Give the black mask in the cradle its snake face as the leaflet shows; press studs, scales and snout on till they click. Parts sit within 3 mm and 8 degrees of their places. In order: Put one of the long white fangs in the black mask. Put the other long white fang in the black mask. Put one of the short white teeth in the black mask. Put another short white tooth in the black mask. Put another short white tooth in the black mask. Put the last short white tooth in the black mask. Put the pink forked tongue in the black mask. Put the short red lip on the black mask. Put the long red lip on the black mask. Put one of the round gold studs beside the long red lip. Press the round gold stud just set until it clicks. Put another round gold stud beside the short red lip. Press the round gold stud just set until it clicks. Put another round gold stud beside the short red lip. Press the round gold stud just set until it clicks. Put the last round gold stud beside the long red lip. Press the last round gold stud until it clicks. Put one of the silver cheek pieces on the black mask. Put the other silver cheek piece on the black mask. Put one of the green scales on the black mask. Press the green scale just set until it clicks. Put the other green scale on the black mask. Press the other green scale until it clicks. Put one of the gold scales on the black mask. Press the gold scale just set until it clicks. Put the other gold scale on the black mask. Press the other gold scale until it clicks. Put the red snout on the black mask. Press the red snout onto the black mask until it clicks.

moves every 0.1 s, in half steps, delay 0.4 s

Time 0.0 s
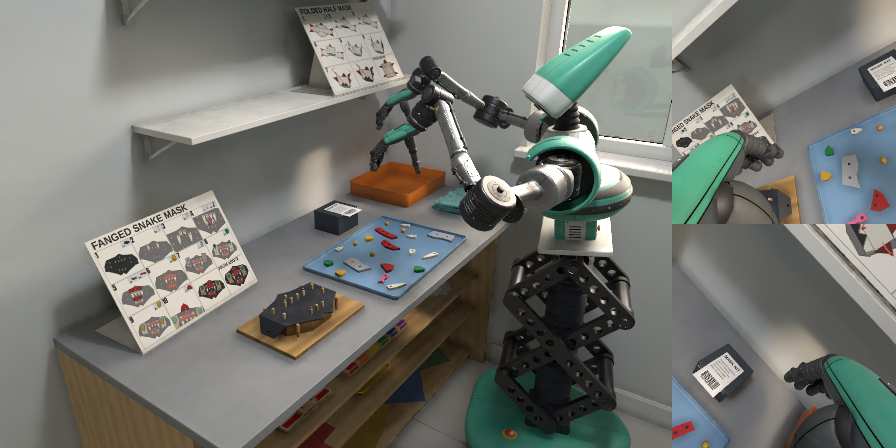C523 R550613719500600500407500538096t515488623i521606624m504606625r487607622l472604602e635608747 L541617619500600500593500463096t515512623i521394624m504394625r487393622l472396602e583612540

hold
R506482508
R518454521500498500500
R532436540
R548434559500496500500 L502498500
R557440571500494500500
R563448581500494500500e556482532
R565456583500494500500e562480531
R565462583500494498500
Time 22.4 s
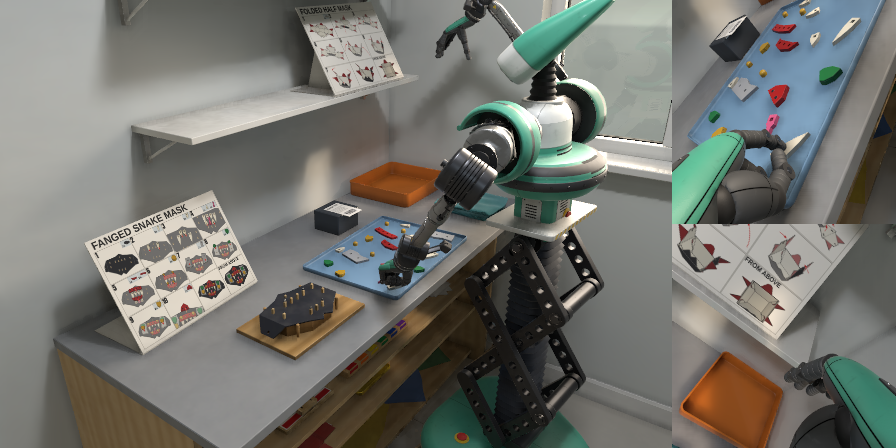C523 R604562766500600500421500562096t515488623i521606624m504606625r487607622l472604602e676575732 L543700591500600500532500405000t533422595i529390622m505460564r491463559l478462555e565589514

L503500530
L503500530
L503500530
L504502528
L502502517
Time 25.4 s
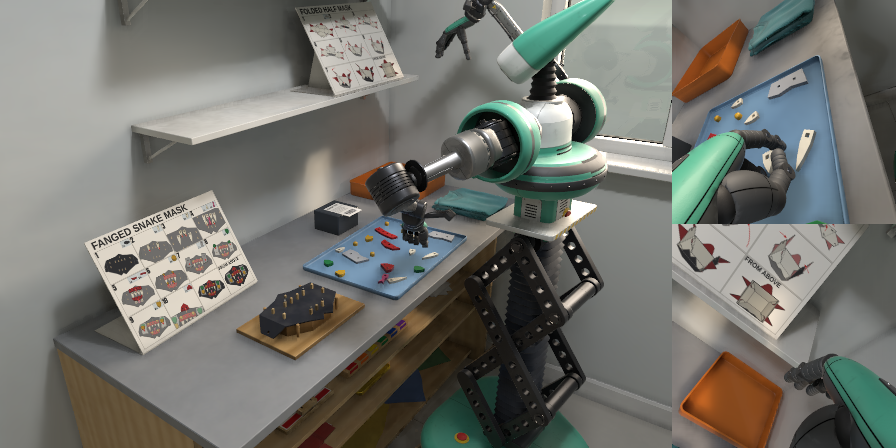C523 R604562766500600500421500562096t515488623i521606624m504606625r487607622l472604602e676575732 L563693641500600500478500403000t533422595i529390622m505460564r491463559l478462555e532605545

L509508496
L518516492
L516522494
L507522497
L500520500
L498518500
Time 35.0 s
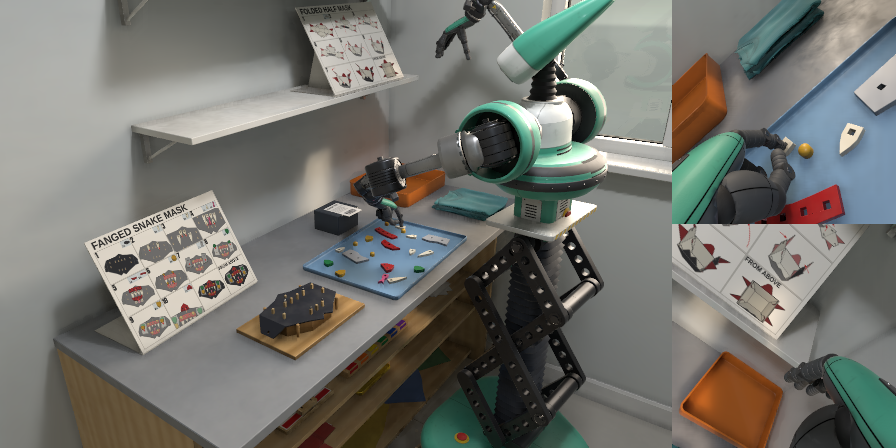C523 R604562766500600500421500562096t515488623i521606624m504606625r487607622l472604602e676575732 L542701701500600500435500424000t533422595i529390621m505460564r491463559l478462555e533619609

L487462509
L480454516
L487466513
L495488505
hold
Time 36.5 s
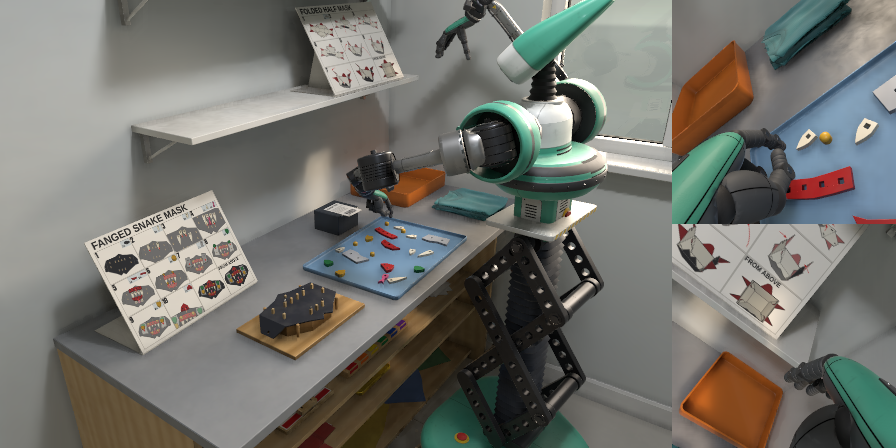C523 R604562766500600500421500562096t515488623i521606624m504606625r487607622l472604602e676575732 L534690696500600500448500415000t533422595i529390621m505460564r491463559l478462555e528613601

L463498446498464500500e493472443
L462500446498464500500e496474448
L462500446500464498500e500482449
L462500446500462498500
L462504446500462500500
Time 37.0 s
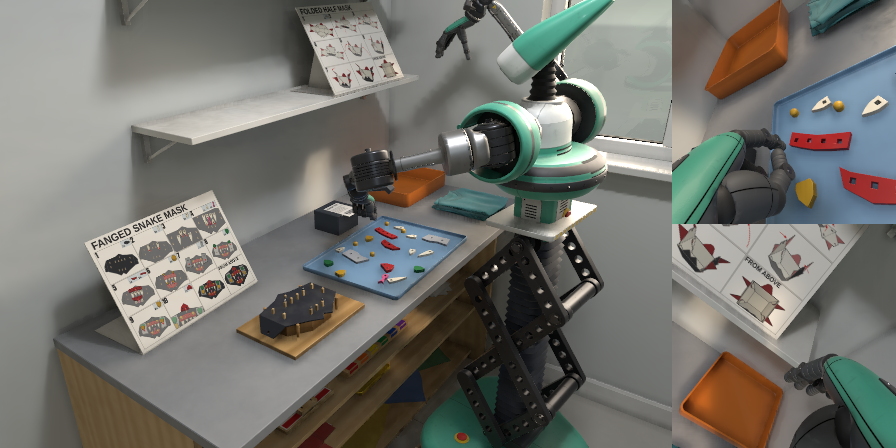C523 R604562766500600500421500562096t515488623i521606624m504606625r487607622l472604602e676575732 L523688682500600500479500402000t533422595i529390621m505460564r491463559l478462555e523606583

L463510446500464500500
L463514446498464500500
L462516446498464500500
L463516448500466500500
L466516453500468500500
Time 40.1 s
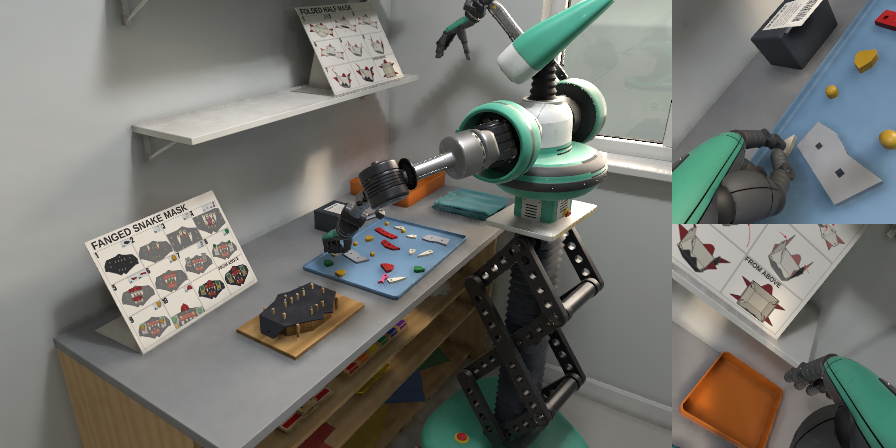C523 R604562766500600500421500562096t515488623i521606624m504606625r487607622l472604602e676575732 L502701644500600501549501413000t533422595i529389621m505460564r491463559l478462555e528605554

L503500486
L501500494
L500492498i499503501
L499480498
L487464493i500501500
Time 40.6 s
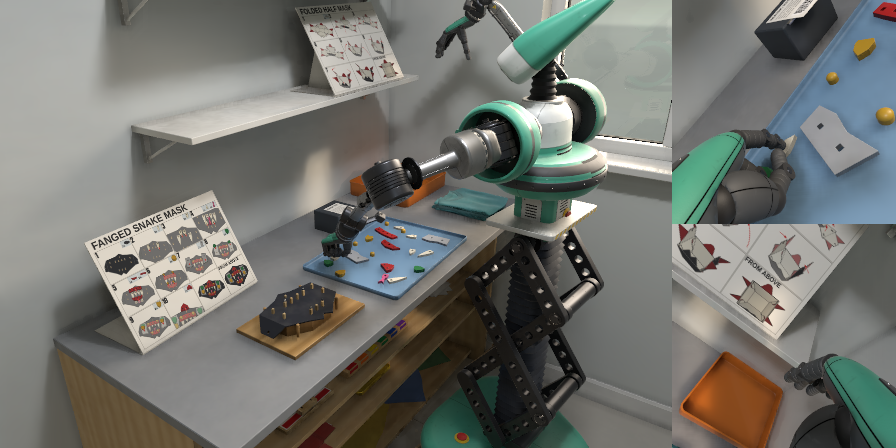C523 R604562766500600500421500562096t515488623i521606624m504606625r487607622l472604602e676575732 L502700638500600501549501413000t533422595i529389621m505460564r491463559l478462555e530603549

L478454489i501499499
L482466490
hold
Li500499500
hold
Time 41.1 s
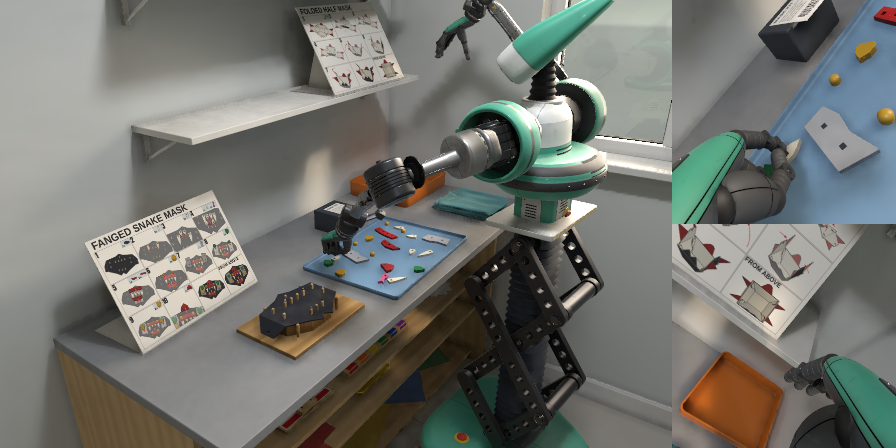C523 R604562766500600500421500562096t515488623i521606624m504606625r487607622l472604602e676575732 L501696637500600500549500413000t533422595i528392622m505460564r491463559l478462555e531601547

hold
Lt500506508i498501501
Lt497528524i493502501m500499503r500499501
Lt491556531i489503502m501499505r500500502l500500501
Lt487572522i490504502m501497508r500499504l500499503
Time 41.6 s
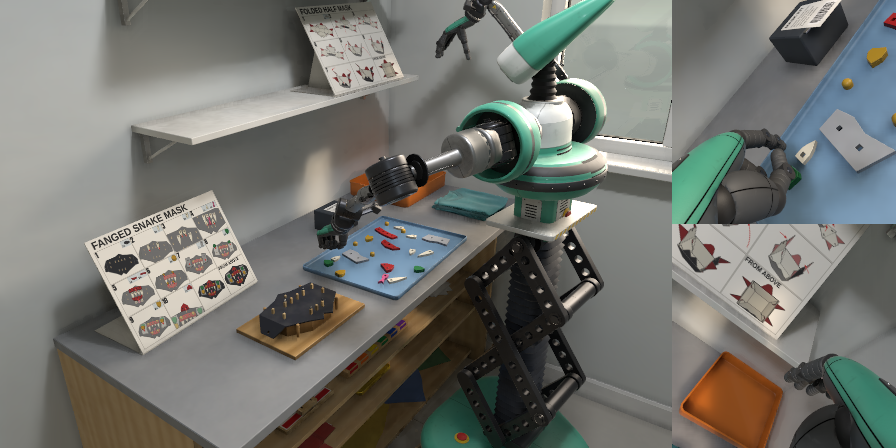C523 R604562766500600500421500562096t515488623i521606624m504606625r487607622l472604602e676575732 L499692635500600500549500413000t533422595i529390621m505460564r491463559l478462555e531600545

Lt486561507i493503501m501498506r500499504l501500503
Lt490540497m500498505r500498504l501499504
Lt494519496r499498503
Ll500499501
hold
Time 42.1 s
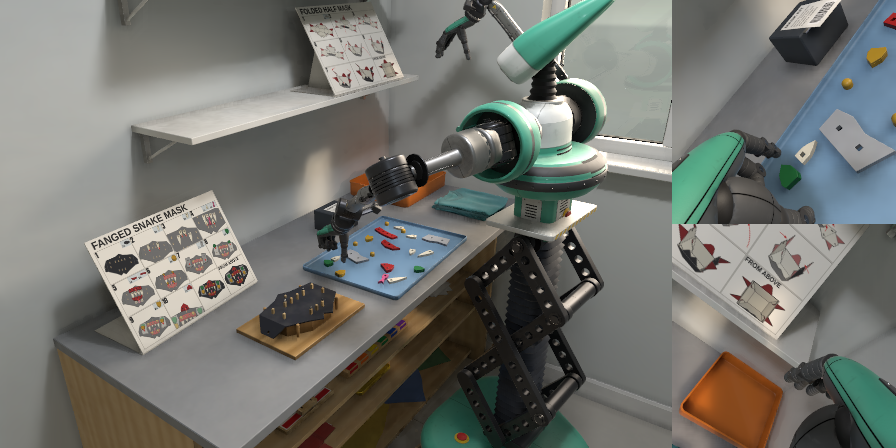C523 R604562766500600500421500562096t515488623i521606624m504606625r487607622l472604602e676575732 L499692635500600500549500413043t523484628i517393623m506458571r491462562l478462557e531600545

L503496497500502500500t500497501i500503501
L520484484500508500500t500490501i500508501
L541468467500514500500t500489501i500512501
L559460450500522500500t500489500i500510500
L574458439500526500500t500491496
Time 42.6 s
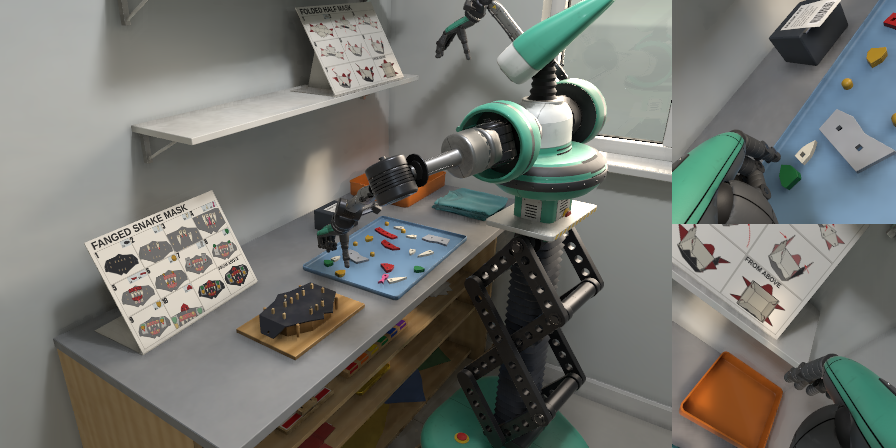C523 R604562766500600500421500562096t515488623i521606624m504606625r487607622l472604602e676575732 L499692635500600500549500413070t515512623i515396624m506457574r490460566l479461559e531600545

L583468435500526500500t500490490i500506490
L589482437500522500500t500488483i500510484
L596500449500512498500t501491486i501510483e558484448
L600514466t501489491i501510490e546496464
Re500498500 L597526498499494498500t501489497i501510497e517516488
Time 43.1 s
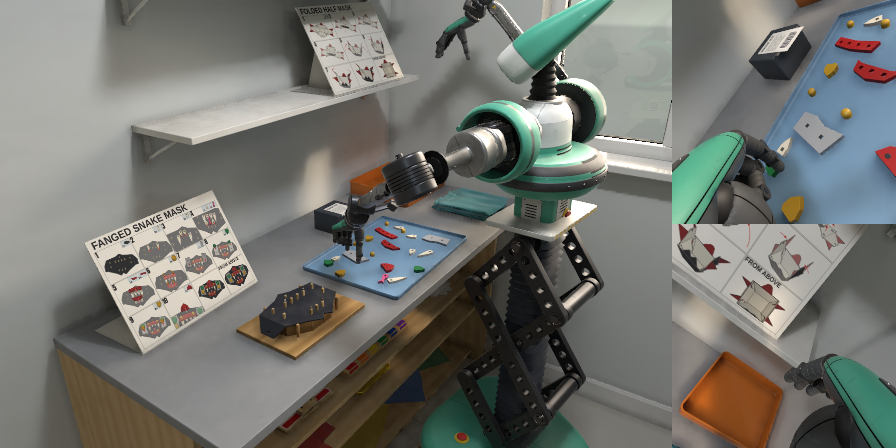C523 R604562766500600500421500562096t515488623i521606624m504606625r487607622l472604602e676575732 L513683624499600500534500406046t515495623i515410626m506457574r490460566l479461559e540594532

L591532526499486498500
L576532553499480498500t500497499i501503499m500500499
L559526574498474500500t499505500i500501500m500500501
L549516590500472502500t500501500i500503500e394532625
L546506599502474500500m500500501e412542637
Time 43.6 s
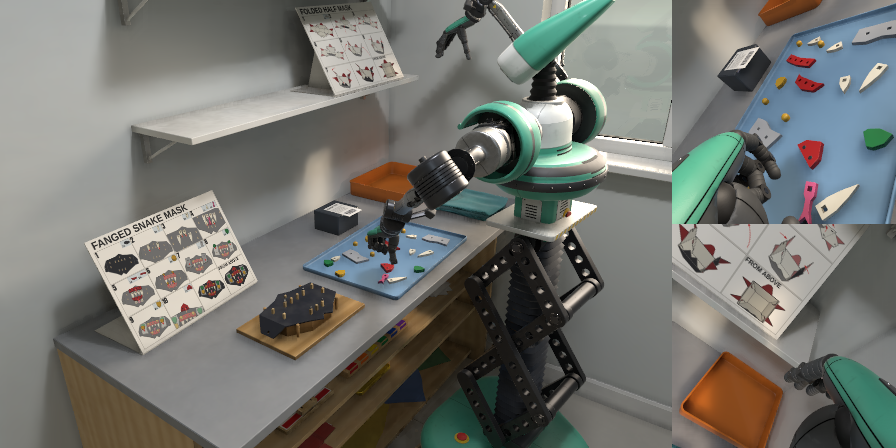C523 R604562766500600500421500562096t515488623i521606624m504606625r487607622l472604602e676575732 L538686616500600500530500404020t517478607i517428608m506457574r490460566l479461559e552592521

L552502601502482499500t500496500
L555500599500488500500t500497499i500502499
L559508590t501491497i502509496m500500498r500500499l500500499
L561516580500498502500t501498500i500500501m500499500r500500501l501500500e489546625
L556526559t500501501i499497501r500500501e501542599
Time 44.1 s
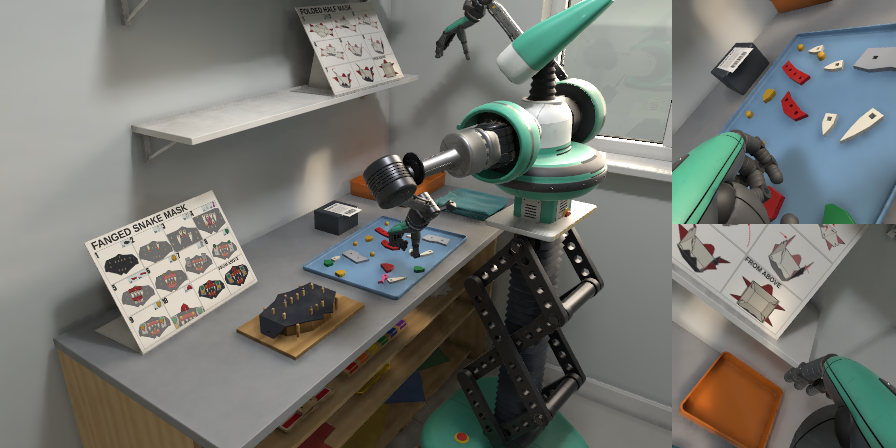C523 R604562766500600500421500562096t515488623i521606624m504606625r487607622l472604602e676575732 L554691638500600500550500413017t517477607i517433608m506457575r490460566l479461559e531601546

L546532533t500502502i499495502m500500501l500500501e509538566
L528524513e509526533
L512510503e504510511
Le502502500
hold
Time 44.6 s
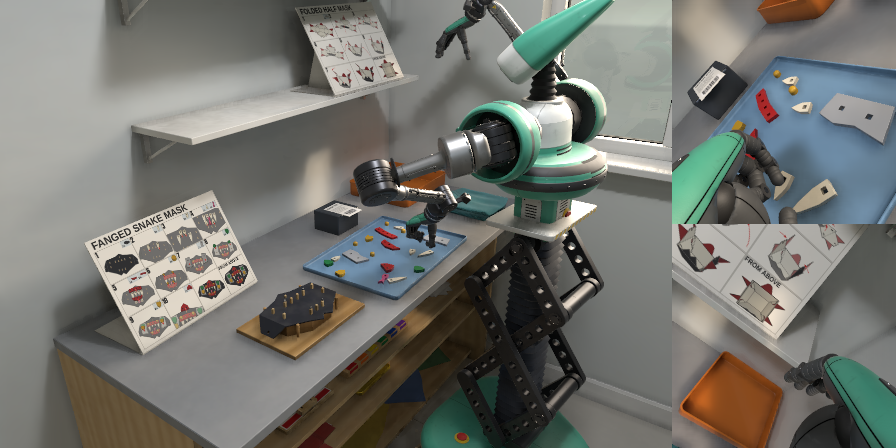C523 R604562766500600500421500562096t515488623i521606624m504606625r487607622l472604602e677575732 L569695658500600500553500415013t517473606i517433608m506456574r490460566l479461559e525613580

hold
L498506500
L496516499
L497524497
L500526498
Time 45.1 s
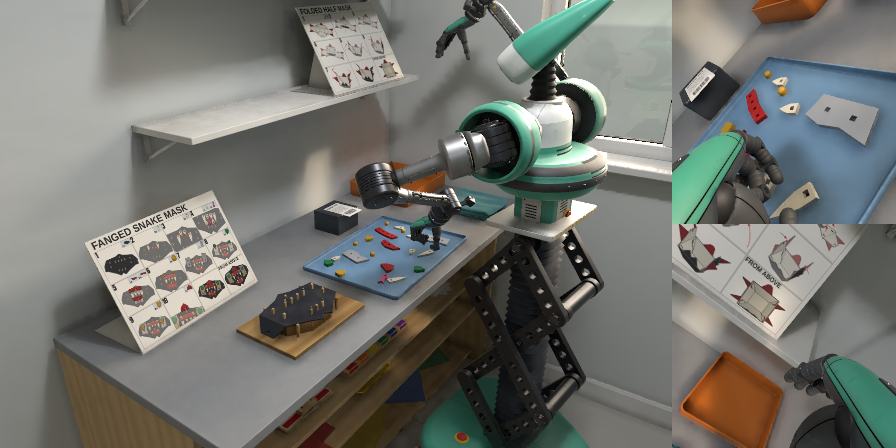C523 R604562766500600500421500562096t515488623i521606624m504606625r487607622l472604602e677575732 L571698659500600500553500415013t517473607i517433608m506457574r490460566l478461560e526617584

L500524500
L500520500
L500512500
hold
hold
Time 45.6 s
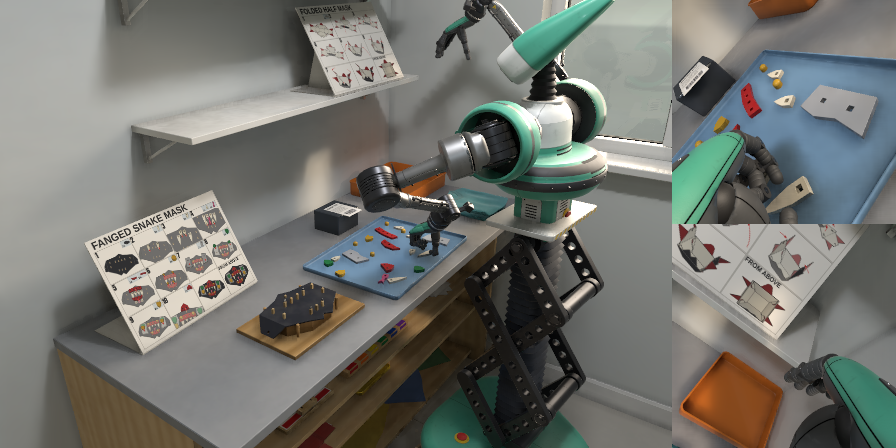C523 R604562766500600500421500562096t515488623i521606624m504606625r487607622l472604602e677575732 L571703659500600500553500415013t517473607i517433608m506457574r490460566l478461560e527619584

L500502500t500499499i500501500
L500504500t500495499i500505500
Lt500495500e499498506
hold
Li500504501
Li500504500
L500496498t500501499i500501499
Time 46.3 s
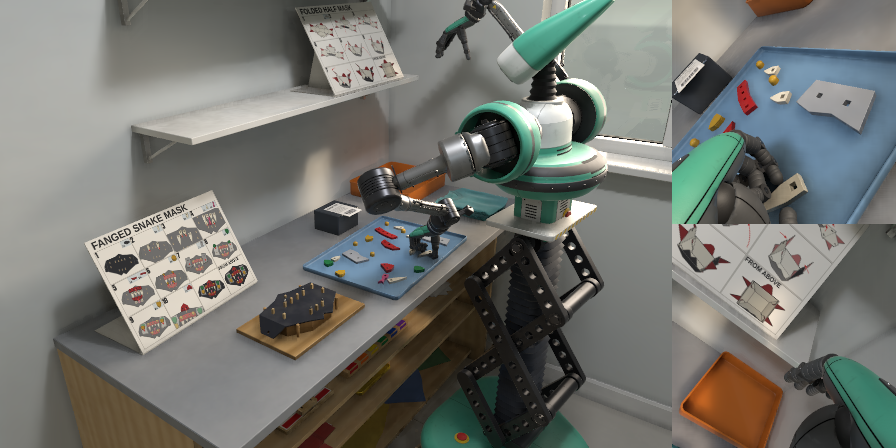C523 R604562766500600500421500562096t515488623i521606624m504606625r487607622l472604602e677575732 L571705659500600500553500415011t517472606i517434607m506457574r490460566l478461560e527620584

L500486498t501496497i501505497m500500497r500500497l501499498
L500470500t501492495i501508495
L500462500t501496498i501504498m500500497r500500497l501499497
L500474500t501496499i501504499m500500497r500500497l501500497
Lt500496499m500500497r500500497
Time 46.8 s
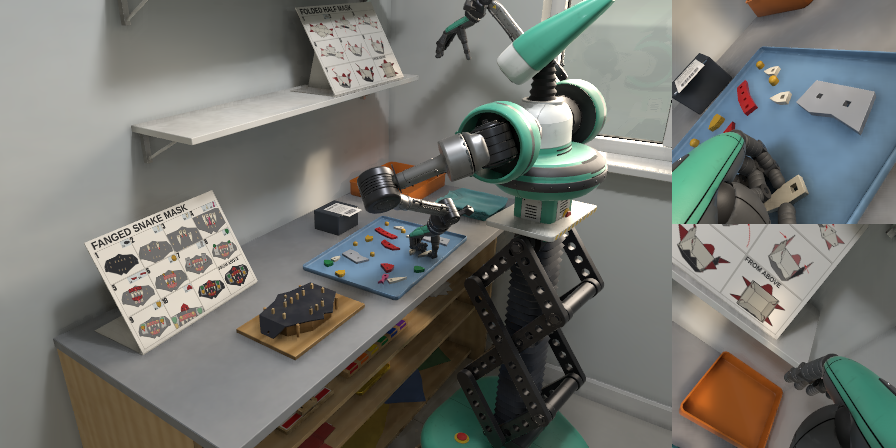C523 R604562766500600500421500562096t515488623i521606624m504606625r487607622l472604602e676575732 L571705659500600500553500415006t517469607i518439608m506457574r490460566l478461560e527620585

Lm500500497r500500497l500500498
Li501506498m500500497r500500497l500500498
L496496499500498500500
L478486489500488500500m500500497r500499497l500499498
L458472480500478500500e491476467
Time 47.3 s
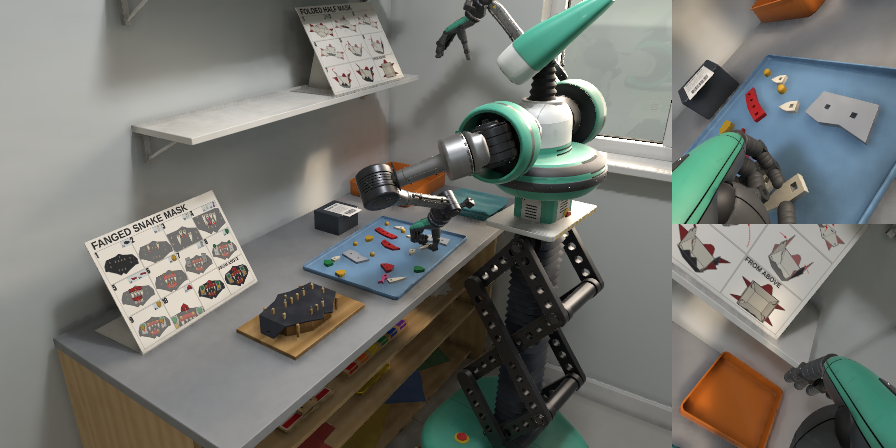C523 R604562766500600500421500562096t515488623i521606624m504606625r487607622l472604602e676575732 L571699659500600500553500415004t518467606i519439607m506457569r490460562l479460556e526617583

L437462471500470500500m500500497l500499498e491466453
L424454465500466500500e493464441
L415452461500464500500m500499498r500499499l500499498e495460433
L411452458500462500500t501494497i501507497e502460433
L408456454498462500500t501493497i501508496m500499499r500499499e508462432
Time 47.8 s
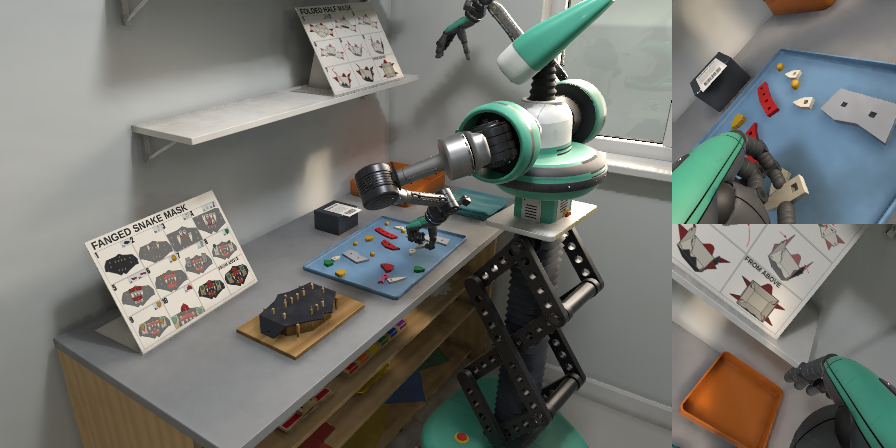C523 R604562766500600500421500562096t515488623i521606624m504606625r487607622l472604602e676575732 L566696657500600500560500420004t517467606i519439608m506457565r490459558l478459553e525615580

L410462448498464500500t501492497i501509496m500499500r500499499e513464429
L416470439500464502500t501490496i501510495e519472427
L420474432500464502500t501492496i502509496e525472428
L421480424498464500500t501495498i501505498r499499500
L424488420498464500500
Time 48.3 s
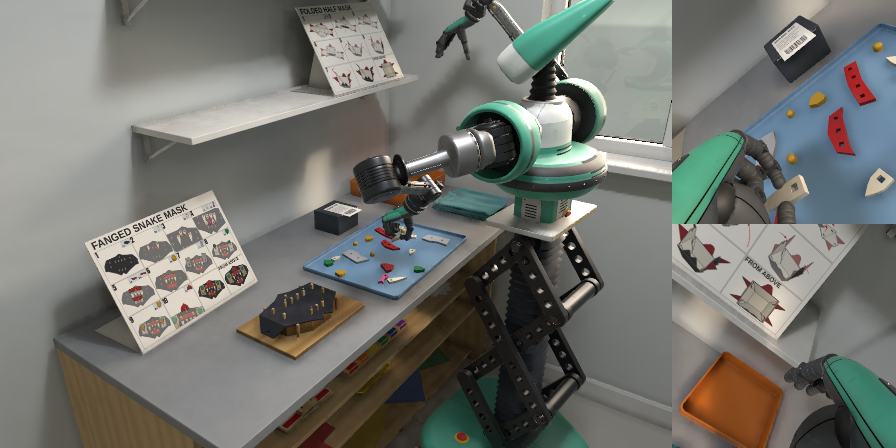C523 R604562766500600500421500562096t515488623i521606624m504606625r487607622l472604602e677575732 L543684646500600500583500444004t518467606i519440608m506456563r490458556l478458551e525604562

L427494417500464502500
L430498414500462502500i501505497
L434500412498462500500
L436500415498462500500
L438500415500462502500
